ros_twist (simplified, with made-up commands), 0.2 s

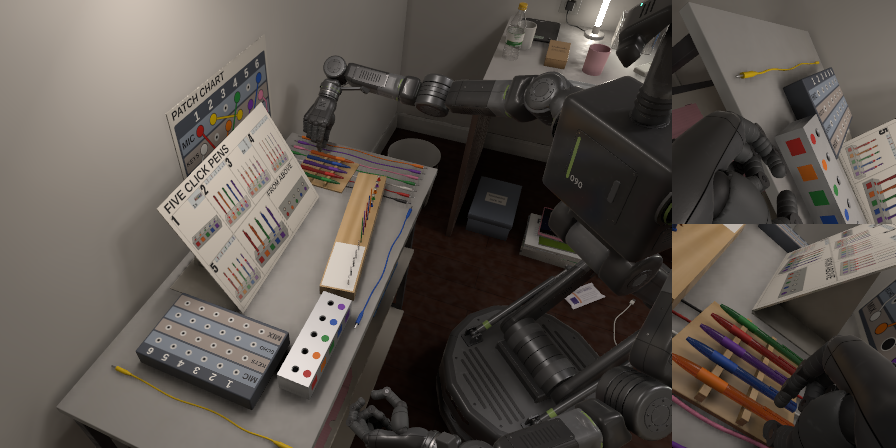R 456 -618 823, 16 16 -97, 69 69 23, 5, tips 15 32 124, 16 61 125, 6 43 75, -10 40 67, -21 39 60. L 659 150 842, -1 -100 -2, -93 0 36, 4, tips 17 -33 107, 18 -61 108, 6 -43 75, -10 -40 66, -21 -39 60. Base. Camera 872 529 1695, -27 -66 -70, -93 37 0

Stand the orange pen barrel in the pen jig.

right_twist: {linear: {x: 0.007, y: 0.008, z: -0.059}, angular: {x: 0.00, y: 0.00, z: 0.00}}
right_gripper: {position: 0.005}
right_thumb: {thumb_x: 0.000, thumb_y: 0.000, thumb_z: 0.000}
right_index: {index_x: 0.000, index_y: 0.000, index_z: 0.000}
right_middle: {middle_x: 0.000, middle_y: 0.000, middle_z: 0.000}
right_ring: {ring_x: 0.000, ring_y: 0.000, ring_z: 0.000}
right_little: {little_x: 0.000, little_y: 0.000, little_z: 0.000}
left_twist: {linear: {x: 0.000, y: 0.000, z: 0.000}, angular: {x: 0.00, y: 0.00, z: 0.00}}
left_gripper: {position: 0.004}
left_thumb: {thumb_x: 0.000, thumb_y: 0.000, thumb_z: 0.000}
left_index: {index_x: 0.000, index_y: 0.000, index_z: 0.000}
left_middle: {middle_x: 0.000, middle_y: 0.000, middle_z: 0.000}
left_ring: {ring_x: 0.000, ring_y: 0.000, ring_z: 0.000}
left_little: {little_x: 0.000, little_y: 0.000, little_z: 0.000}
cmd_vel: {linear: {x: 0.000, y: 0.000}, angular: {z: 0.00}}
